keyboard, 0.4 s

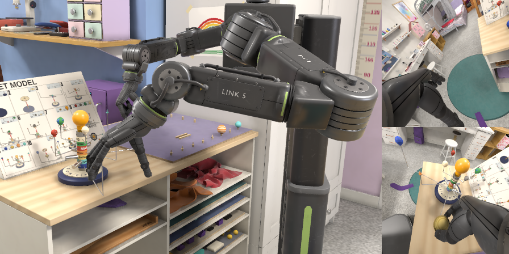R -167 360 1363, 46 88 -11, -85 41 -33, 15, tips 13 19 104, 12 57 105, 6 38 52, -9 36 47, -18 35 43. L -124 309 777, 0 100 0, 100 0 3, 81, tips 13 10 103, 18 -89 104, 3 -90 105, -11 -90 102, -24 -88 86. Base. Camera 525, 1 27 96, 100 -2 0

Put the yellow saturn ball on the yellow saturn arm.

R> z5 thumb 0 -7 1 index -1 7 1
